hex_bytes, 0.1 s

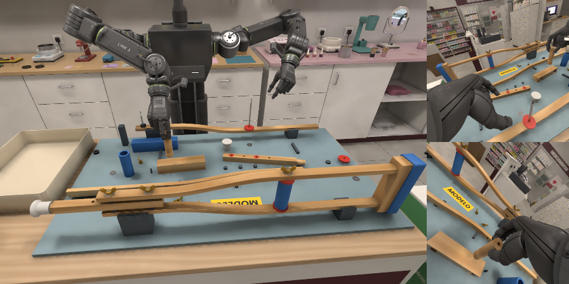R -149 385 627, 0 100 1, 10 1 -100, 17, tips 13 26 104, 20 55 105, 5 55 105, -8 36 47, -19 35 42. L 214 337 830, -48 87 -2, -4 0 100, 32, tips 13 -8 105, 13 -69 105, 5 -37 62, -8 -34 55, -18 -33 50. Base. Camera 551, -1 55 83, 100 1 0

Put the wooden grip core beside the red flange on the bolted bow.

8AD7A27267FE7FF75CFBD8008008008008008008008008008008008008008008007887C77907CE7848C197E800800800800800800800800800800800800800800800800800800
